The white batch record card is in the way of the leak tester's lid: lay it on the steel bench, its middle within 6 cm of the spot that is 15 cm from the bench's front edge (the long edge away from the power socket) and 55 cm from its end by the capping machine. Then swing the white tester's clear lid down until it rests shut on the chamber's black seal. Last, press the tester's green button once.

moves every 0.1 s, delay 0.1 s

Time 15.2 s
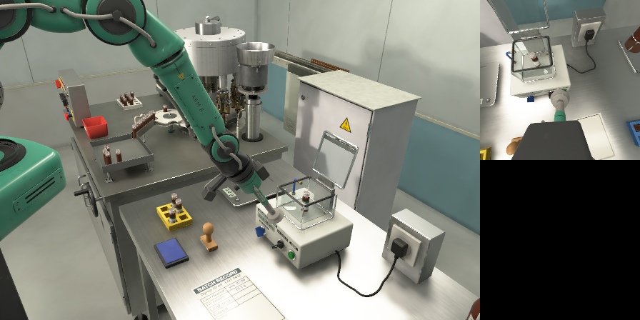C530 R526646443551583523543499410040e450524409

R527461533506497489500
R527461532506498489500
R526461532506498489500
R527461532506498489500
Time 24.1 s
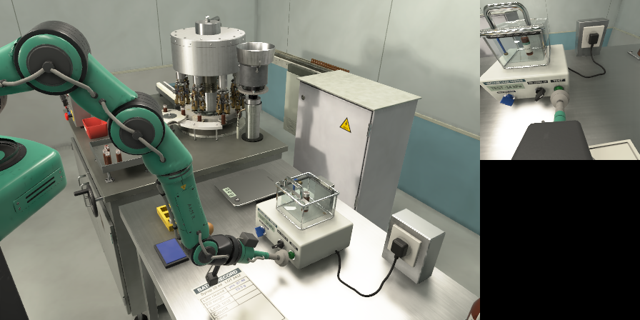C530 R525677435573553543550500414040e456566401

R481460489
R483460490
R487466493
R490475495
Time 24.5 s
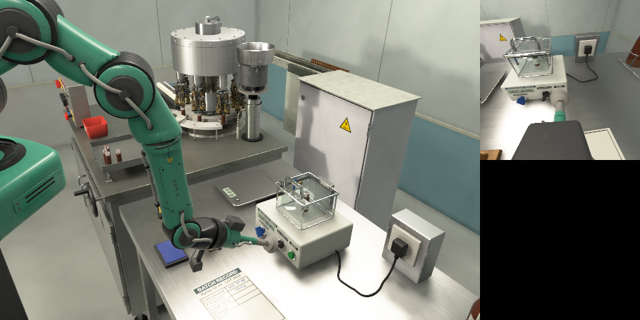C530 R518662431573553543550500414040e454548398

R495487497
R498495499
hold
hold
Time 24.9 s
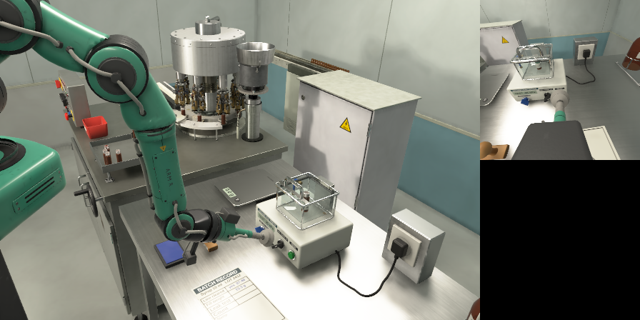C530 R517660430573553543551500414040e453545398

hold
hold
hold
R499499500
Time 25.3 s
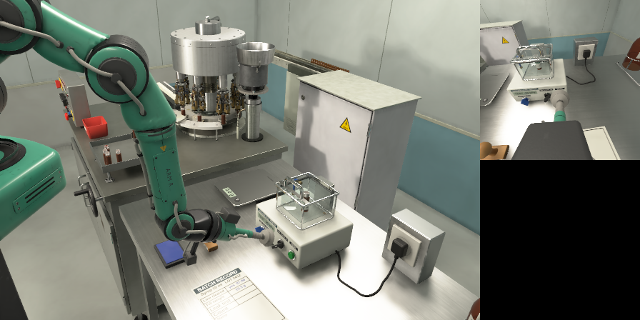C530 R517660430573553543551500414040e453545398

hold
R499499500
hold
hold
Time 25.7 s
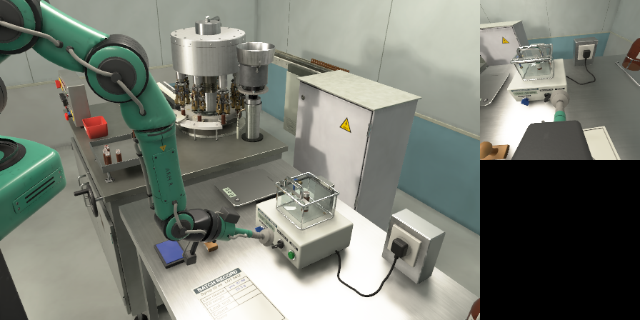C530 R517659430573553543551500414040e453545398

hold
hold
hold
hold
